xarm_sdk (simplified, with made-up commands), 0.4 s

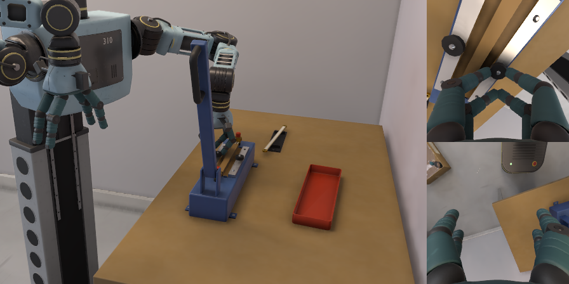R 329 -261 305, 0 0 -100, 0 100 0, 112, tips 19 -66 131, 19 66 131, -19 66 131, -19 -66 131. L 339 243 96, -9 8 -99, -61 -79 0, 17, tips 18 17 130, 19 -16 130, -19 -5 126, -19 5 126. Base. Camera 1034 -813 640, -51 77 -38, 82 57 3
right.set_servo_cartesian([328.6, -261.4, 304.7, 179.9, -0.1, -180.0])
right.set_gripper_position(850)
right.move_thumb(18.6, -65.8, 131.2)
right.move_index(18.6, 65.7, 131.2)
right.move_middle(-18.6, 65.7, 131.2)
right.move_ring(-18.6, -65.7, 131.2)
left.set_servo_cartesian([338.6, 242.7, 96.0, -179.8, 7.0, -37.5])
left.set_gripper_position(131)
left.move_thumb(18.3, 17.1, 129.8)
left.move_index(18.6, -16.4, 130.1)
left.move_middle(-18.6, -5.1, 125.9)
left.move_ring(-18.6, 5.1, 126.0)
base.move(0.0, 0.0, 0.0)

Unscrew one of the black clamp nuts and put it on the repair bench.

right.set_servo_cartesian([329.0, -261.5, 304.5, 179.9, -0.1, -180.0])
left.set_servo_cartesian([336.9, 225.6, 96.6, -179.8, 6.9, 21.7])
left.set_gripper_position(17)
left.move_thumb(18.9, -3.0, 121.8)
left.move_index(18.6, 14.2, 113.5)
left.move_middle(-18.6, 11.4, 116.5)
left.move_ring(-18.6, -11.4, 116.5)
